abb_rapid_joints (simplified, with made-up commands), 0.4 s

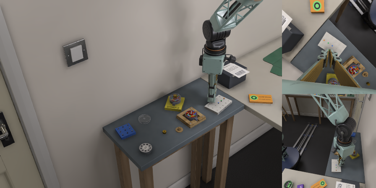R joints 18 58 79 0 42 -53, 910 -287 35, 0 0 -100, -58 81 0, 3. Torso joints 161. Camera 70 636 990, 67 -43 -60, -58 -81 -7
MoveAbsJ [18.0,58.4,79.5,-0.3,42.2,-53.4], v10, fine, tool0;
g_MoveTo 3.4;
Set_torso [160.8];

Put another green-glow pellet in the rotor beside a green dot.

MoveAbsJ [17.4,56.7,80.1,-0.3,43.2,-51.7], v80, fine, tool0;
g_MoveTo 0.0;
